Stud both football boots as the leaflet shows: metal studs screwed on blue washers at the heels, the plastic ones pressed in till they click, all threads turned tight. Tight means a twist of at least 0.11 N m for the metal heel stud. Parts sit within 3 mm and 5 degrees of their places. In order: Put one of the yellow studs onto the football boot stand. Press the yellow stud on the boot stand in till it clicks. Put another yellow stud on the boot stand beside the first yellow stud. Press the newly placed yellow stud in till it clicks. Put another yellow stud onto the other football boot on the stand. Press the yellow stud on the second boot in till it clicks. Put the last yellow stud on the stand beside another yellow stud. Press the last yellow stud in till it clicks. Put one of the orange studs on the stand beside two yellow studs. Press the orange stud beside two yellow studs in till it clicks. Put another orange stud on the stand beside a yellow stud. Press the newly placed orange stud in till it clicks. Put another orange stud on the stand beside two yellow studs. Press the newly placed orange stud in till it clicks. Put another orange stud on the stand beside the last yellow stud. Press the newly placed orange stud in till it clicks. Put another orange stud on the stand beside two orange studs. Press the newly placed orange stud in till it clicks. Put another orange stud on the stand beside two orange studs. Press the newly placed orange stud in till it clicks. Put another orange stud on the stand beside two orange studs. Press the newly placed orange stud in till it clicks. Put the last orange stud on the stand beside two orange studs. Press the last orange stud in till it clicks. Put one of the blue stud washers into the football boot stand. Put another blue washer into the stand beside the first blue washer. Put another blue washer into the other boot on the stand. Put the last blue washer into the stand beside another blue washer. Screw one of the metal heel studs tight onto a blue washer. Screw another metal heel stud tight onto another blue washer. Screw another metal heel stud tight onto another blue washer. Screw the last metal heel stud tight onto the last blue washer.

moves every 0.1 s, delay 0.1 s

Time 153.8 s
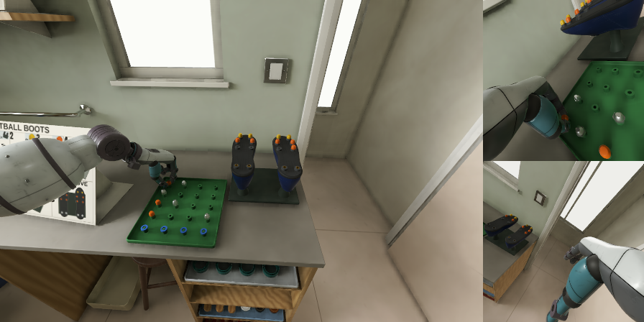C536 R612510303500600501504499600119t521486652i530630654m506630655e671537224 L430619384501600502443502418000t521457653i524427655m509446582e345568272 E503536

L501484500m500499498e499492502
L506476500
L514468501500502500500
L525464502500504500500
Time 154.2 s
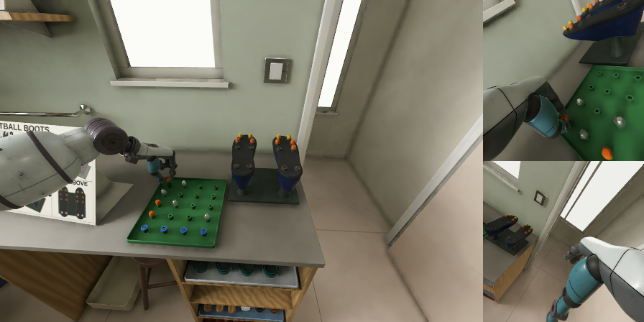C536 R612510303500600501504499600119t521486652i530630654m506630655e671537224 L431613384501600502443502418001t521457653i524427655m509445579e345565273 E503536

L535463504500505500500
L542463505499506500500
L543463505499506500500e522491533
L543464505500507500500
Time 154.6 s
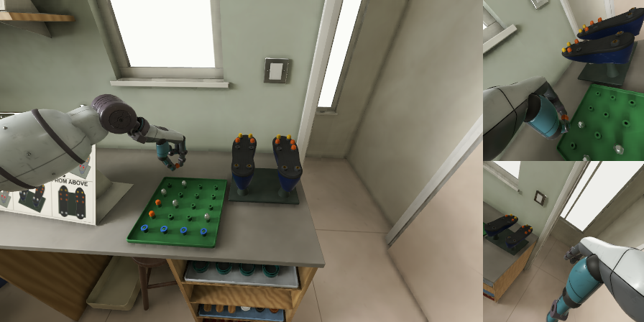C536 R612510303500600501504499600119t521486652i530630654m506630655e671537224 L444597385501600502438502422001t521457653i524427655m509445579e351564283 E503536

L543464504500508500500
L544465504500508500500
L545466504500508499500
L547471505500508499500
